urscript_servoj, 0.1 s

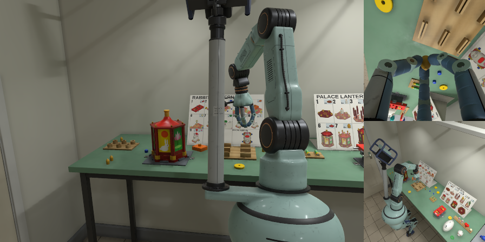R joints -24 3 112 -13 60 39, 353 126 965, -2 -13 -99, 99 -14 0, 9, tips 0 -11 145, 13 8 146, -10 6 145. Torso joints 178. Base. Camera -961 97 1274, 95 24 -21, 24 -97 -4
servoj([-0.4249, 0.0520, 1.9500, -0.2206, 1.0488, 0.6809])
rq_move(238)
set_thumb([0.000, -0.011, 0.145])
set_index([0.013, 0.008, 0.146])
set_middle([-0.010, 0.006, 0.145])
set_torso([0.178])
set_base([0.000, 0.000, 0.0000])

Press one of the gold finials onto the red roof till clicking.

servoj([-0.5525, 0.0567, 1.9176, -0.2076, 1.1013, 0.8631])
rq_move(223)
set_thumb([0.000, 0.011, 0.131])
set_index([-0.016, -0.009, 0.122])
set_middle([0.019, -0.010, 0.122])
